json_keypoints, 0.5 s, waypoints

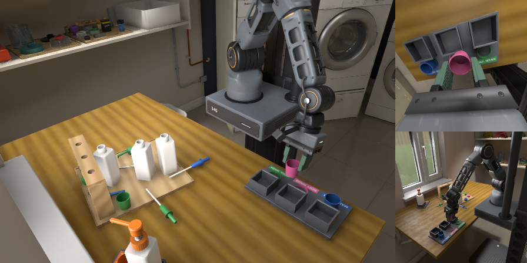R 260 382 123, 24 0 -97, -2 -100 0, 39. Base. Camera 849 693 647, -51 -66 -55, -77 64 -5
{"arm": {"points": [230.7, 382.2, 239.7, 260.5, 411.8, 123.5, 259.3, 352.4, 123.2]}, "base": [0.0, 0.0, 0.000]}

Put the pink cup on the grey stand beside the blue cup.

{"arm": {"points": [207.4, 403.4, 193.3, 236.0, 434.6, 77.4, 239.8, 377.6, 77.1]}}
